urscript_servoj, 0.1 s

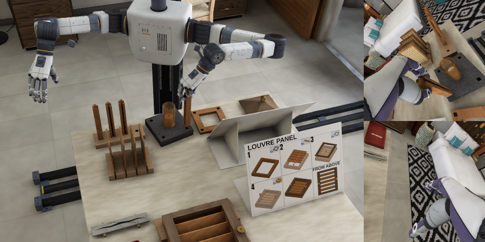R joints 106 42 -75 76 -105 86 -148, 668 -272 1132, 0 0 -100, 100 0 0, 96, tips 15 -12 123, 21 106 124, 4 106 125, -13 107 122, -28 104 102. L joints 110 78 -94 130 100 -62 5, 417 222 993, 1 -1 -100, -66 75 -1, 18, tips 15 -31 124, 24 -65 125, 7 -65 124, -10 -43 56, -22 -42 51. Torso joints 600. Base. Camera 1735 462 2125, -71 -14 -69, -21 98 2
servoj([1.8482, 0.7370, -1.3156, 1.3179, -1.8319, 1.5053, -2.5862]) # right
rq_move(0) # right
set_thumb([0.015, -0.012, 0.123]) # right
set_index([0.021, 0.106, 0.124]) # right
set_middle([0.004, 0.106, 0.125]) # right
set_ring([-0.013, 0.107, 0.122]) # right
set_little([-0.028, 0.104, 0.102]) # right
servoj([1.9282, 1.3596, -1.6459, 2.2770, 1.7517, -1.0738, 0.0888]) # left
rq_move(206) # left
set_thumb([0.015, -0.031, 0.124]) # left
set_index([0.024, -0.065, 0.125]) # left
set_middle([0.007, -0.065, 0.124]) # left
set_ring([-0.010, -0.043, 0.056]) # left
set_little([-0.022, -0.042, 0.051]) # left
set_torso([0.600])
set_base([0.000, 0.000, 0.0000])

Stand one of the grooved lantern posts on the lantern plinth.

servoj([1.8486, 0.7377, -1.3158, 1.3197, -1.8323, 1.5058, -2.5854]) # right
servoj([1.9178, 1.3635, -1.6506, 2.2817, 1.7418, -1.0652, 0.0863]) # left
rq_move(245) # left
set_thumb([0.018, -0.053, 0.115]) # left
set_index([0.022, -0.052, 0.121]) # left
set_middle([0.006, -0.054, 0.120]) # left
set_little([-0.021, -0.042, 0.051]) # left
